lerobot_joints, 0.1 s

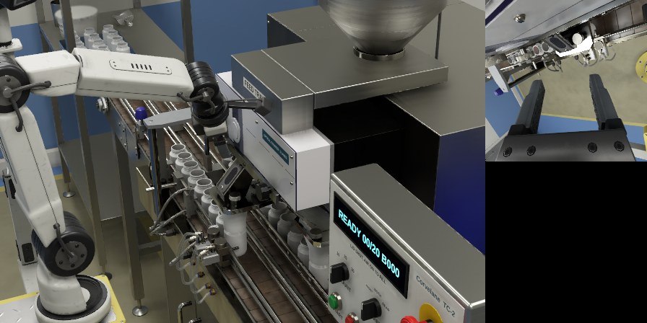R joints -7 -15 123 27 51 12, 452 112 335, 33 40 -85, -21 -85 -48, 49. Camera -10 -1203 1045, 31 82 -48, 93 -37 -4
{"j1.pos": -7.4, "j2.pos": -14.8, "j3.pos": 123.0, "j4.pos": 27.0, "j5.pos": 51.0, "j6.pos": 11.5, "grip.pos": 72}

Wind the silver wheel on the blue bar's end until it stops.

{"j1.pos": -12.5, "j2.pos": -14.9, "j3.pos": 128.4, "j4.pos": 32.5, "j5.pos": 39.6, "j6.pos": 34.4, "grip.pos": 72}
